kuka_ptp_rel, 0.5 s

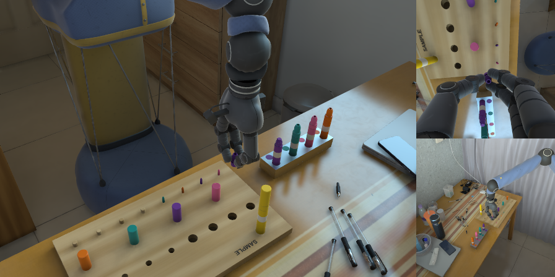R joints 112 16 -122 85 -67 26 -17, 856 -56 96, -5 0 -100, -99 10 5, 2, tips 0 -12 176, 15 13 178, -15 11 178. Torso joints 551. Base. Camera 1369 -462 686, -65 42 -64, 54 84 0

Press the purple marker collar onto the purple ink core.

PTP_REL {A1 2.39, A2 -9.20, A3 0.42, A4 -7.75, A5 -1.96, A6 6.15, A7 -5.99}
GRIP(0.0)
SET_base({forward 0.0, left 0.0, turn_left -0.04})
